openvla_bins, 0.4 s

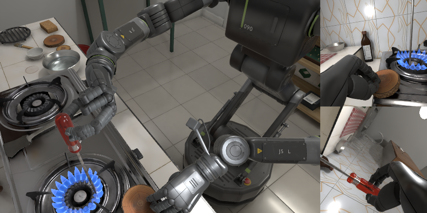R -165 38 439, -61 59 -53, 79 43 -44, 17, tips 15 31 124, 23 63 125, 6 63 125, -10 43 56, -22 41 51. L -16 226 593, -64 53 55, 46 -32 83, 0, tips 14 -43 123, 22 -51 126, 4 -50 125, -13 -51 122, -28 -53 109. Base. Camera 683, -1 -70 -72

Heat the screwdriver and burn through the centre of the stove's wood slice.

128 128 128 128 128 128 7 127 128 129 128 128 128 128 127 128 128 128 128 128 128 128 128 128 128 128 128 128 0 128 128 128 128 128 128 128 128 128 128 128 128 128 128 128 128 128 128
